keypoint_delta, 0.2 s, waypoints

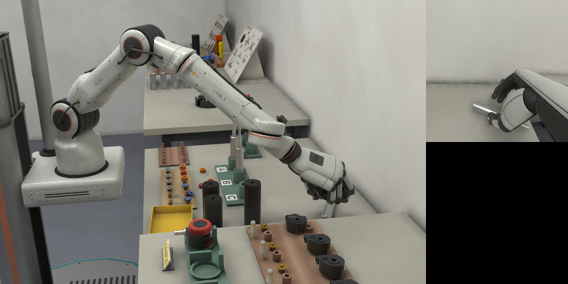R 309 633 1236, 20 91 36, 94 -8 -33, 38, tips 21 36 177, 34 96 178, 9 96 178, -14 57 94, -30 56 85. Base. Camera 701, -1 35 94, 100 3 0

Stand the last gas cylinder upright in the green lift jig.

R503529499496499502505498499t500499500i500500500m499501500r500500500l500500500 B499500500
